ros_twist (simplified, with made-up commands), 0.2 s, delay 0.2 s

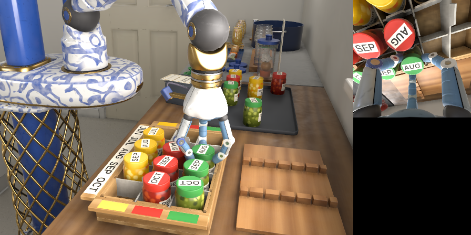R 513 -378 76, -1 0 -100, 74 67 -1, 42, tips 0 -29 146, 26 15 146, -24 15 146. Base. Camera 612 -1012 427, -22 89 -39, 97 24 0

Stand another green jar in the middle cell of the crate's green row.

twist: {linear: {x: 0.000, y: 0.000, z: 0.000}, angular: {x: 0.00, y: 0.00, z: 0.00}}
gripper: {position: 0.046}
thumb: {thumb_x: 0.000, thumb_y: -0.006, thumb_z: -0.005}
index: {index_x: 0.013, index_y: 0.007, index_z: 0.001}
middle: {middle_x: -0.014, middle_y: 0.007, middle_z: 0.002}
cmd_vel: {linear: {x: 0.000, y: 0.000}, angular: {z: 0.00}}
